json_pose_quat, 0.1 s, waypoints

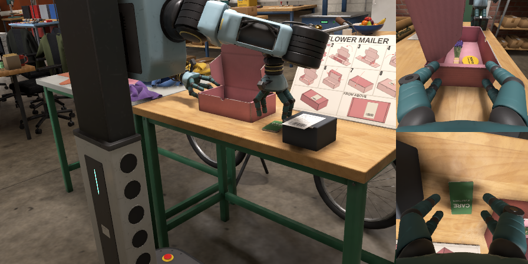R 390 -233 875, 0 0 -100, -14 99 0, 75, tips 18 -46 131, 19 45 131, -19 45 131, -19 -46 131. L 454 145 886, 5 -94 -33, -100 -5 0, 81, tips 20 49 131, 19 -48 131, -19 -48 132, -19 48 132. Base. Camera -612 -980 1282, 62 70 -35, 73 -68 -7
{"right": {"position": [0.390, -0.233, 0.875], "rotation": [0.001, -0.068, 0.998, 0.002], "gripper": 0.075, "thumb": [0.018, -0.046, 0.131], "index": [0.019, 0.045, 0.131], "middle": [-0.019, 0.045, 0.131], "ring": [-0.019, -0.046, 0.131]}, "left": {"position": [0.454, 0.145, 0.886], "rotation": [0.397, 0.593, -0.561, 0.419], "gripper": 0.081, "thumb": [0.020, 0.049, 0.131], "index": [0.019, -0.048, 0.131], "middle": [-0.019, -0.048, 0.132], "ring": [-0.019, 0.048, 0.132]}, "base": [0.000, 0.000, 0.000]}

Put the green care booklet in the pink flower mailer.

{"right": {"position": [0.391, -0.233, 0.869], "rotation": [0.001, -0.069, 0.998, 0.002], "gripper": 0.076, "index": [0.019, 0.046, 0.131], "middle": [-0.019, 0.046, 0.131]}, "left": {"position": [0.454, 0.144, 0.882], "rotation": [0.397, 0.594, -0.562, 0.417], "gripper": 0.083, "thumb": [0.019, 0.049, 0.131], "index": [0.019, -0.049, 0.131]}, "base": [0.000, -0.001, 0.000]}
